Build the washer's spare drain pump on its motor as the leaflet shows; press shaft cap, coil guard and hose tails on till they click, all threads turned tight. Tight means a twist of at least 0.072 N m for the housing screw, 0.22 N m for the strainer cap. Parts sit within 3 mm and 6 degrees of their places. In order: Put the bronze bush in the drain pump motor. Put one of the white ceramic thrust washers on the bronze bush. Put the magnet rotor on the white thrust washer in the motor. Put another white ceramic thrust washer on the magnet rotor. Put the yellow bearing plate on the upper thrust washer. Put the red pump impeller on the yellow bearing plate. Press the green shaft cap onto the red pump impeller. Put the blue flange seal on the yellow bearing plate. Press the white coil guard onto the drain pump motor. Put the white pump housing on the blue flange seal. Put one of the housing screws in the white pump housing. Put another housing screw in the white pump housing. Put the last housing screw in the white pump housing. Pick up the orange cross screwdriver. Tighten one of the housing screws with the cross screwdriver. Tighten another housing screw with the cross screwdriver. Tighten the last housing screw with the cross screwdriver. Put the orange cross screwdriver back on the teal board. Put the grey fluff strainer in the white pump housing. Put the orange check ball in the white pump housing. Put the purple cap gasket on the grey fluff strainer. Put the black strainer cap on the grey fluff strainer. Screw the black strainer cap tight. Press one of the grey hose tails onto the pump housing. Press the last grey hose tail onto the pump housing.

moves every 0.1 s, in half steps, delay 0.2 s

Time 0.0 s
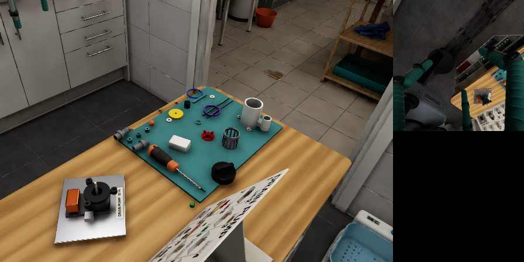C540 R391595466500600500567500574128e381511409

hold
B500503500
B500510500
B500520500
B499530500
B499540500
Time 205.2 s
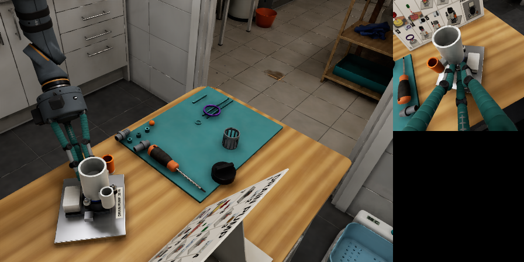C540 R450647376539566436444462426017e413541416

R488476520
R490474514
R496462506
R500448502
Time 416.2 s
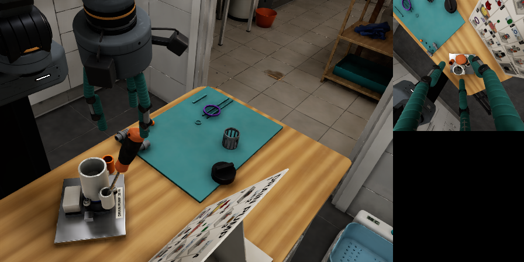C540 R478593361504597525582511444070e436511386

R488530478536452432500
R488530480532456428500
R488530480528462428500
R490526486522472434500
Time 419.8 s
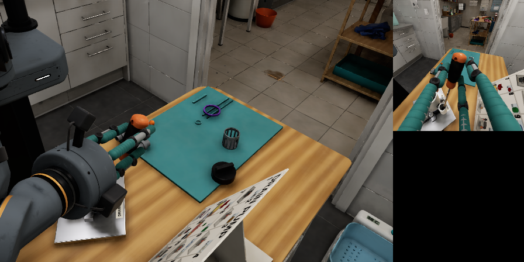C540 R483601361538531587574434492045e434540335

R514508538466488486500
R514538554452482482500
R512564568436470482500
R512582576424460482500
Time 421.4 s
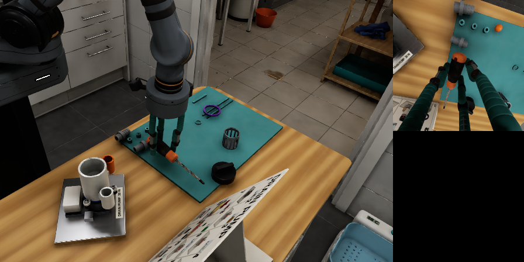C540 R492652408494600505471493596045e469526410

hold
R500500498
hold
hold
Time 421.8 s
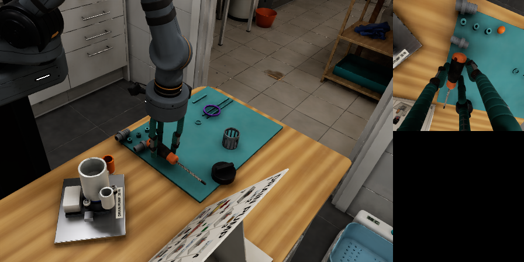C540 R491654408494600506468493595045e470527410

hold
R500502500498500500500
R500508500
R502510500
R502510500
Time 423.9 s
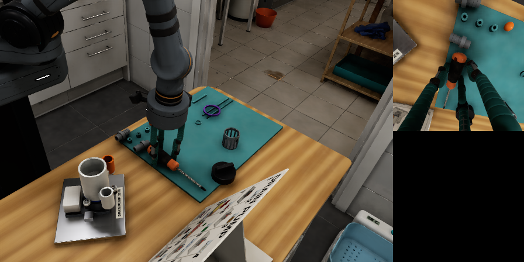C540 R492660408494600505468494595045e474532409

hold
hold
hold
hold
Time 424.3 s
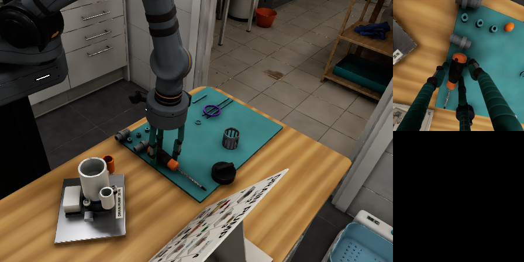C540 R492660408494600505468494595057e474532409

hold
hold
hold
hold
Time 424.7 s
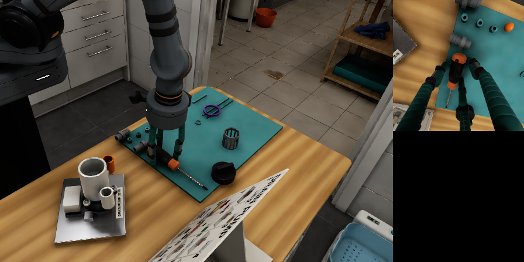C540 R492660408494600505468494595057e474532409

hold
hold
hold
hold
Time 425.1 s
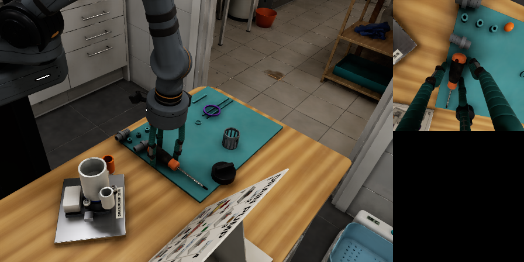C540 R492660408494600505468494595057e474532409

hold
hold
R502480498
R504460498
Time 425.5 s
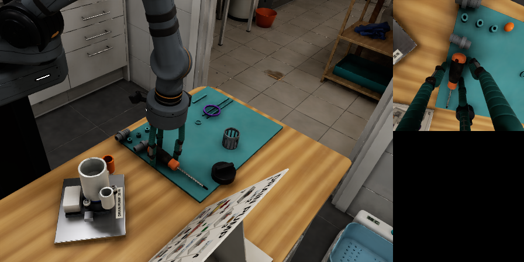C540 R492660408494600505468494595057e474532409

R504446498500504500500
R510440500498512500500
R530446508496524500500
R552456520496536500500
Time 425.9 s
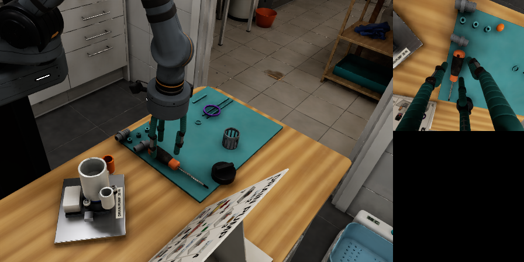C540 R493651407495600505471494595057e470527410

R580468532494548496500
R602476541492558494500
R612484547494562496500
R612490549498562498500
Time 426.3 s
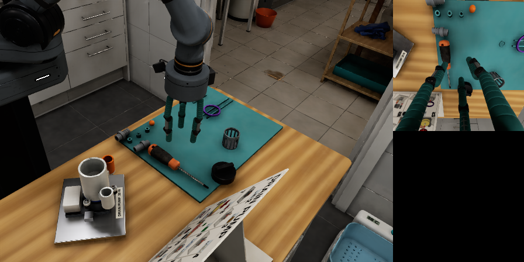C540 R506641412498600502501498600057e467524415

R606496547500558498500
R598504543500554496500
R578516534500546496500
R554526524500534498500
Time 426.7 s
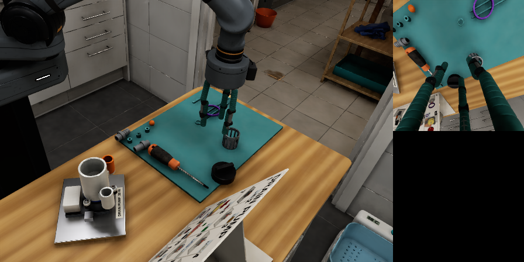C540 R530639422498600500546501589057e478536423

R530530510500520498500
R512528502500512496500
R504516500500506496500
R502506500
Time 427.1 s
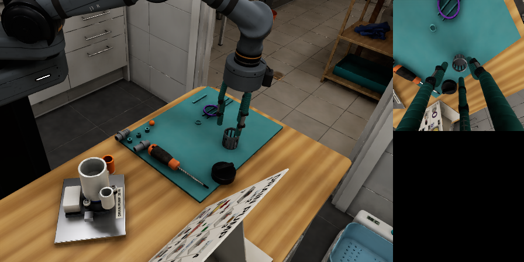C540 R540645427499600500565501576057e486550427

hold
hold
hold
hold
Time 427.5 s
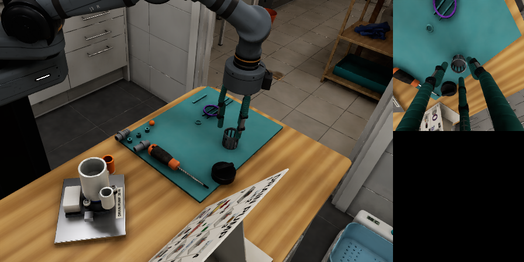C540 R540646427500600500566500575057e486550427

hold
R500510498
R500518498
R500520498
R500518498
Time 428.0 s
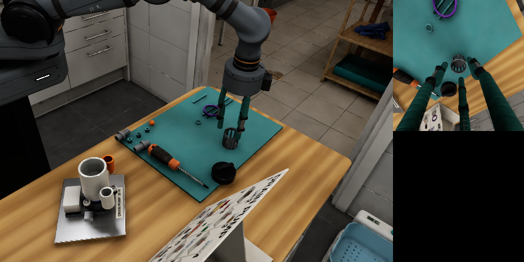C540 R540648426500600500566500575057e486551427

R500514500
R502510500
hold
hold
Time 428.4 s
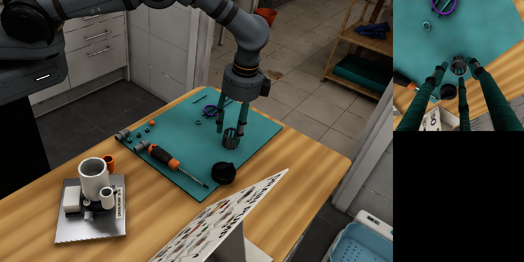C540 R540651426500600500566500575057e487553427

R500498500500500500484
hold
R500500500
hold
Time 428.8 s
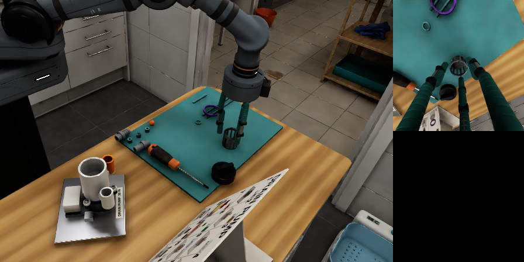C540 R540651426500600500566500575054e487553427

hold
hold
R500500500500500500495
hold
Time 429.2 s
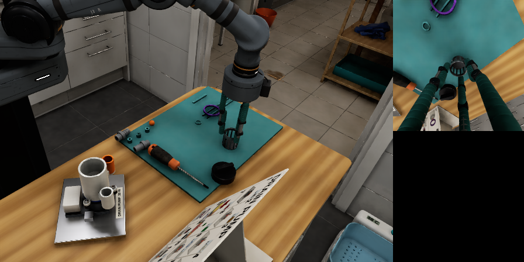C540 R541651426500600500566500575046e487553427

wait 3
R500482500
R496460498500504500500
R484448490500522500500
R468446478500546500500
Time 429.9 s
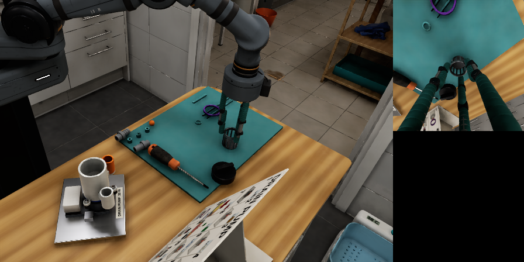C540 R541650426500600500566500575045e487552427

R442444460500566502500
R420444442500580502500
R408448433500586502500
R404452431500590504500e430436480
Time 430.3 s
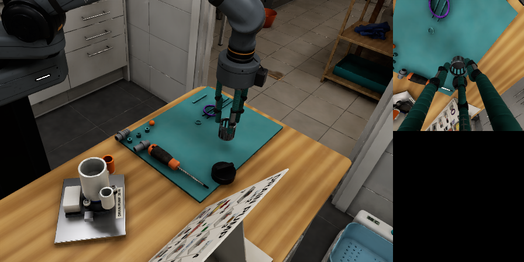C540 R533638421501600500586499550045e480539424

R404456431500590504500e430446482
R402458429500590504500e428452482
R402460427500590504500
R400462427500590504500
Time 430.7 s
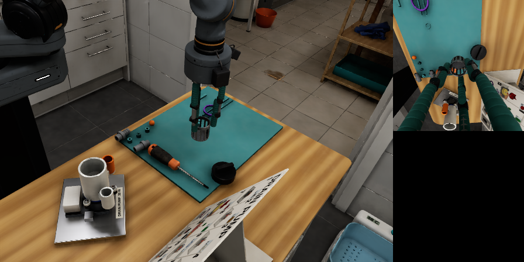C540 R513627406502600500599499485045e463523419

R402462429500590504500
R402464427500590504500
R400466425500590504500
R400468425500590504500
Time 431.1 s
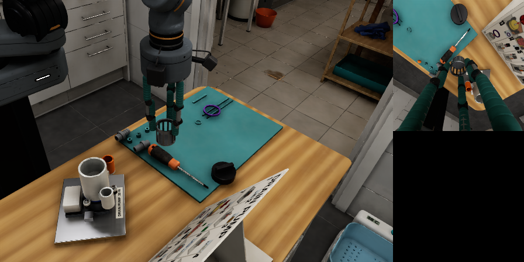C540 R491618391501600500567499425045e447514416

R404472429500586504500
R410480433500580504500
R426492446500566502500
R446506458500550502500
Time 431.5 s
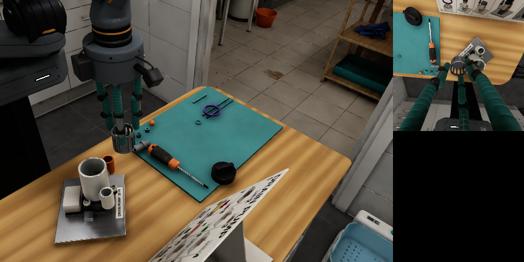C540 R470611376501600500505500400045e434509413

R470518476500532502500
R488522490500516502500
R496514496498508502500
R498506500
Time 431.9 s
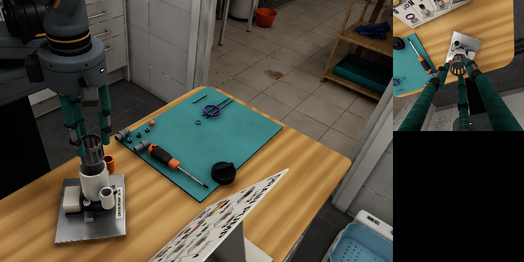C540 R458612367501600501466501406045e430509410

R500502500
hold
hold
R500500500
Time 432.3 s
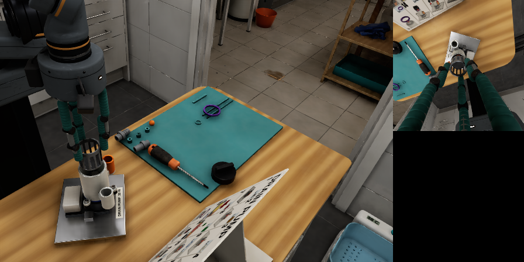C540 R457614366500600500463500407045e430509409

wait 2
R500502500
R500508500
R500510500
R500510500
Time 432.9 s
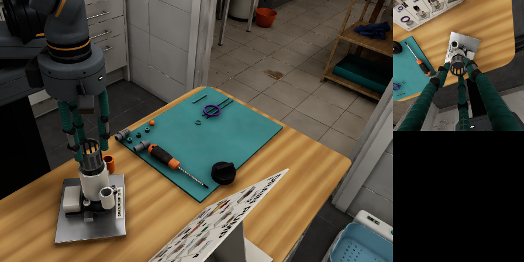C540 R457614366500600500463500407045e431509409

R500510502
R500512502
R500510500
R500510500
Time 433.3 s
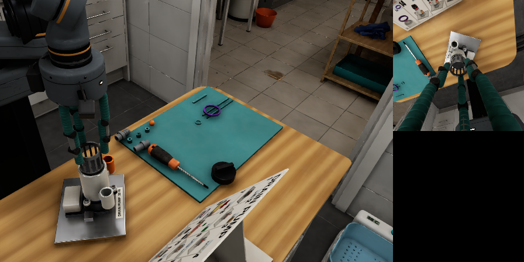C540 R457617367500600500463500407045e431509408

R500510500
R500510500
R500510500
R500512500
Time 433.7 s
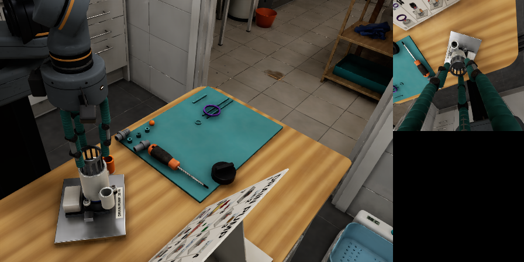C540 R457619367500600500463500407045e432510407

R500512500
R500510500
R500510498
R500510500
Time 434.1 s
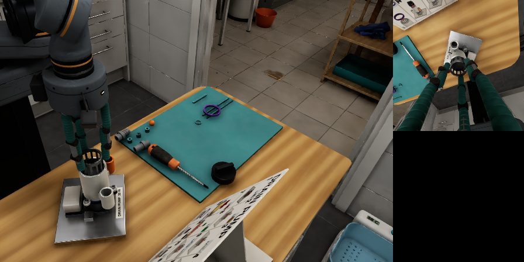C540 R457622367500600500463500407045e433511405

R500510500
R500510500
R500510500
R500510500
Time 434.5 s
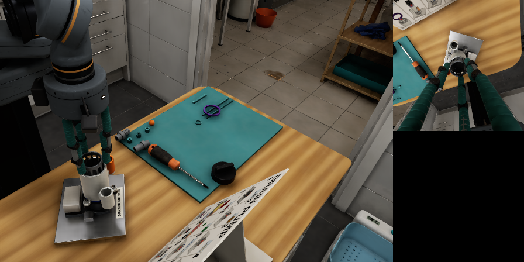C540 R457624366500600500463500407045e434511404

R500510500
R500508500
R500506500
R500502500
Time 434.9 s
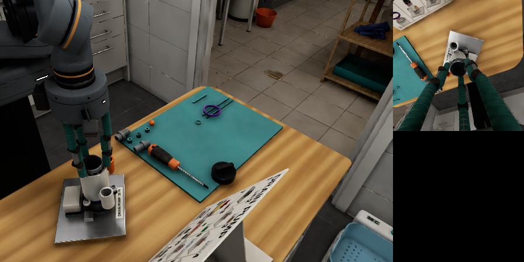C540 R457626367500600500463500407045e435512403

hold
hold
hold
R500500500500500500512
hold
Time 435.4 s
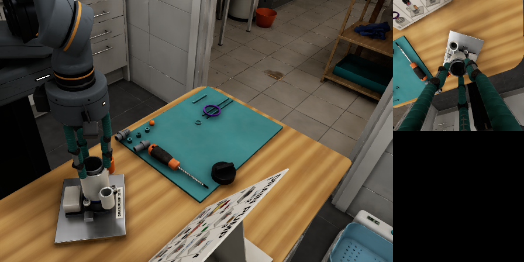C540 R457627367500600500463500407045e435512403

hold
hold
hold
hold
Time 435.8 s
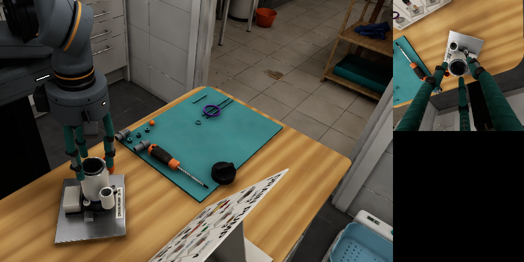C540 R457627367500600500463500407058e435512403

R500482500500500500471
R500466502
R504464512500494500500
R508470528500486500500
R516486554500478500500
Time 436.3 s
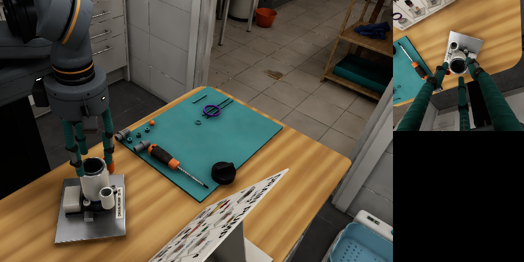C540 R457623367500600500463500407051e433511405

R524502580500472500500
R529514598500466500500
R533524608500462500500
R533530610502462500500
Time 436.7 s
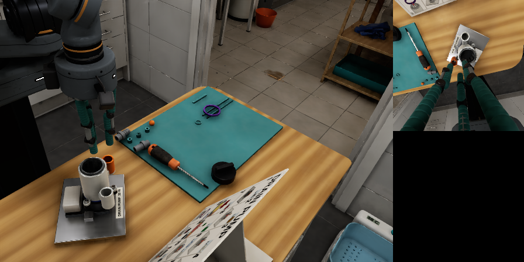C540 R461620378500600499478499402029e432509414

R531532608502462500500
R531536608502462500500
R531540608502462500500
R531544608500462500500
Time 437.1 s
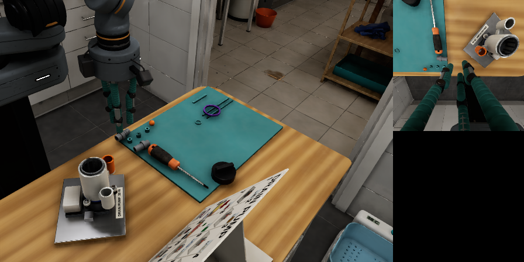C540 R468626402500600499507499400029e434509425

R531548604500462498500
R531554600502462498500
R527558592502462498500
R522562572502468498500
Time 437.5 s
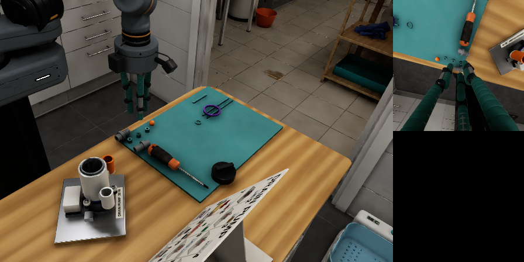C540 R475636425499600499536499407029e443514435

R516560548502474498500
R510546524502482498500
R506530508502490498500
R502516502
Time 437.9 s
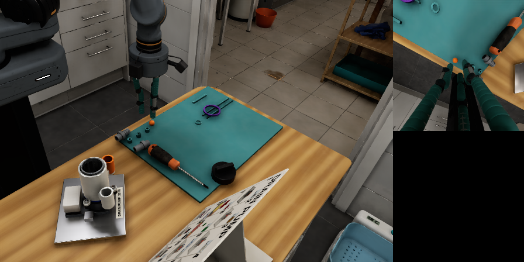C540 R480649442499600499558500419029e455522444

R500506500
R500502498
R500502498500500500500
hold
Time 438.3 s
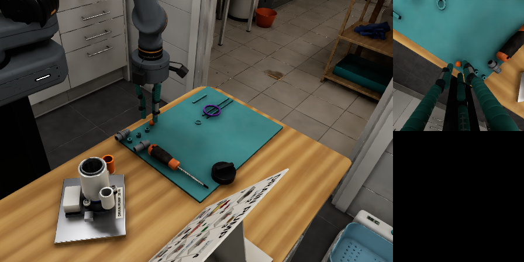C540 R480654443500600500562500421029e458525445

hold
hold
R502510502
R502520502
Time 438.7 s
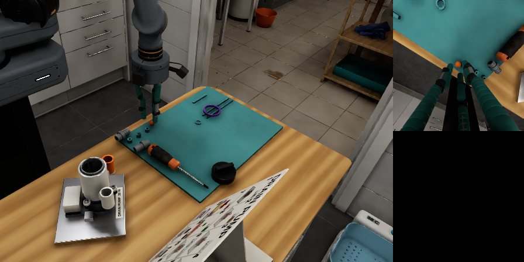C540 R480654443500600500562500421029e458525445

R502526502
R502526500
R500520500
R500510500
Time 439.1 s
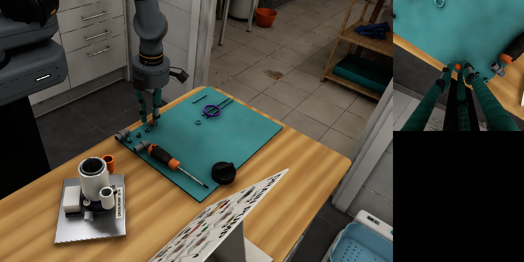C540 R481658443499600500562500421029e461528445

hold
hold
R500502500500500500484
hold
R500500500
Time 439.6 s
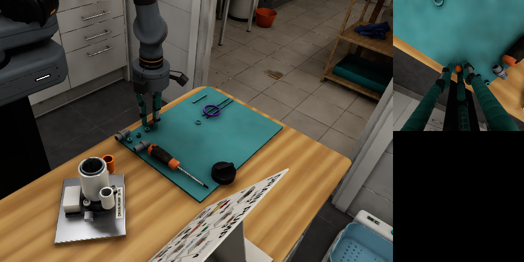C540 R481660443500600500562500421029e463530445

hold
hold
hold
R500500500500500500495
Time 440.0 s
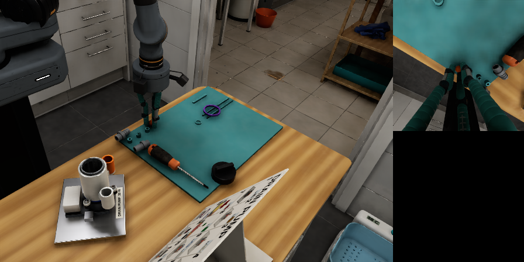C540 R481660443500600500562500421017e463531445

hold
hold
hold
hold
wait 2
